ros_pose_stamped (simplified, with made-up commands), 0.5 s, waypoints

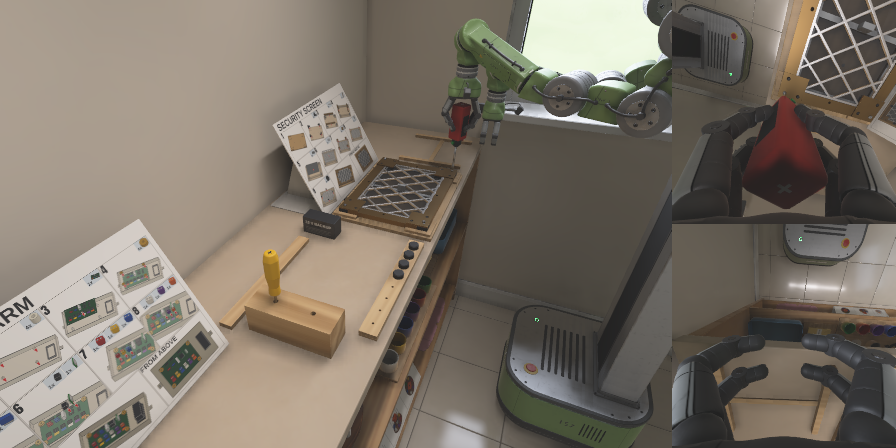R 459 -196 70, 0 0 -100, -10 100 0, 36, tips 18 -26 131, 18 26 131, -18 26 131, -18 -26 131. L 533 -6 188, 0 0 -100, 97 25 0, 20, tips 20 18 145, 18 -18 144, -18 -16 145, -18 18 144. Base. Camera 320 1267 676, 37 -74 -56, -90 -44 -3
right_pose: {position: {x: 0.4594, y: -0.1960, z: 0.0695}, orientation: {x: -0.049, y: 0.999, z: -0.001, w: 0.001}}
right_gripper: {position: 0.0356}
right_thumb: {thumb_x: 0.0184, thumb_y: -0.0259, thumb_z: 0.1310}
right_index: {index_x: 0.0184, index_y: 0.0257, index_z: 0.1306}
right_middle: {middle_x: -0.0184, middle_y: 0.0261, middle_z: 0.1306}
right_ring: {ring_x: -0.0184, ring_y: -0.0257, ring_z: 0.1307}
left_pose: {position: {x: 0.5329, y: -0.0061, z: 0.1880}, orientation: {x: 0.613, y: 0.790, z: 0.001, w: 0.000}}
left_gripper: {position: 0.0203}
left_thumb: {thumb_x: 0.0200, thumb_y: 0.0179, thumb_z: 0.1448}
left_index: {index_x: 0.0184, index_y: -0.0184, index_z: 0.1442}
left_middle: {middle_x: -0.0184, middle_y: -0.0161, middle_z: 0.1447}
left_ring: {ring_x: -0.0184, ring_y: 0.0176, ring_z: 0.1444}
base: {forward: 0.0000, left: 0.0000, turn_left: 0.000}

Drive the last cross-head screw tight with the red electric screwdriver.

right_pose: {position: {x: 0.4594, y: -0.1959, z: 0.0695}, orientation: {x: -0.049, y: 0.999, z: 0.000, w: 0.000}}
right_gripper: {position: 0.0358}
right_thumb: {thumb_x: 0.0184, thumb_y: -0.0262, thumb_z: 0.1318}
right_index: {index_x: 0.0184, index_y: 0.0258, index_z: 0.1305}
right_middle: {middle_x: -0.0184, middle_y: 0.0265, middle_z: 0.1305}
right_ring: {ring_x: -0.0184, ring_y: -0.0258, ring_z: 0.1306}
left_pose: {position: {x: 0.5325, y: -0.0054, z: 0.2117}, orientation: {x: 0.614, y: 0.789, z: 0.000, w: -0.001}}
left_gripper: {position: 0.0051}
left_thumb: {thumb_x: 0.0175, thumb_y: -0.0033, thumb_z: 0.1345}
left_index: {index_x: 0.0204, index_y: 0.0136, index_z: 0.1281}
left_middle: {middle_x: -0.0164, middle_y: 0.0149, middle_z: 0.1276}
left_ring: {ring_x: -0.0164, ring_y: -0.0144, ring_z: 0.1284}
